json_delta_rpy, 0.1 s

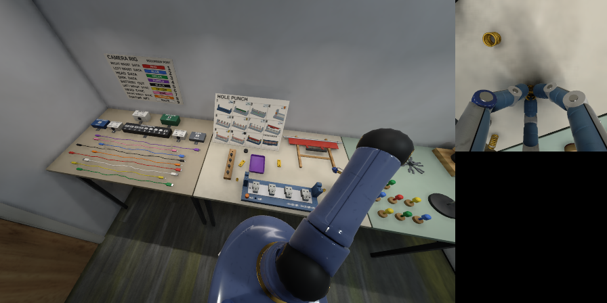R 455 -344 23, -1 -1 -100, 51 -86 0, 9, tips 0 -12 146, 10 6 146, -11 6 146. Base. Camera 14 164 790, 61 11 -79, 18 -98 0

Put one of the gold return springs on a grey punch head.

{"arm": {"position": {"x": 0.0, "y": 0.5, "z": 6.3}, "grip": 0.00}}
